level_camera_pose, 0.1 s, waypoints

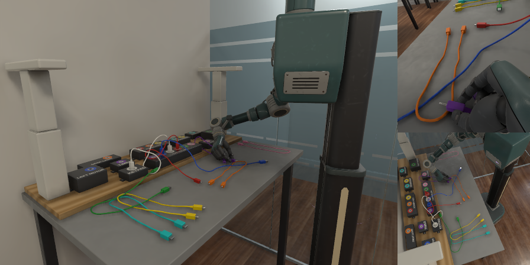R 144 388 1076, 56 69 -47, -65 1 -76, 1, tips 16 35 124, 16 58 125, 6 43 72, -10 40 64, -21 40 58. Base. Camera 402, 0 23 97, 100 1 0
R536597519556569453435501424001t500500500i500500500m500500500r500500500l500500500 B500500500

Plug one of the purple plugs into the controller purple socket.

R536595519555569454435501424000t500509498i501491498m500500497r500500497l501501497 B500499500
